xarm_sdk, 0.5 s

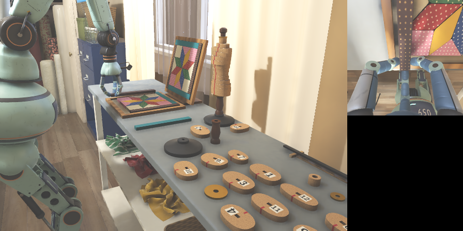R 334 69 45, 2 -1 -100, -49 -87 0, 23, tips 0 -20 146, 17 10 145, -16 9 145. Base. Camera 22 -1235 394, 41 85 -33, 90 -43 -1
arm.set_servo_cartesian([333.7, 69.5, 44.7, -179.9, -0.9, -29.4])
arm.set_gripper_position(140)
arm.move_thumb(0.0, -20.4, 145.7)
arm.move_index(17.2, 10.1, 145.2)
arm.move_middle(-16.1, 9.4, 144.9)
base.move(0.0, 0.0, 0.0)

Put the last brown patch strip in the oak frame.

arm.set_servo_cartesian([334.1, 82.6, 40.2, -179.5, -0.8, -29.4])
arm.set_gripper_position(50)
arm.move_thumb(0.0, -9.9, 141.3)
arm.move_index(4.3, 0.1, 137.2)
arm.move_middle(-4.2, 2.4, 138.9)
base.move(0.0, -0.2, 0.0)
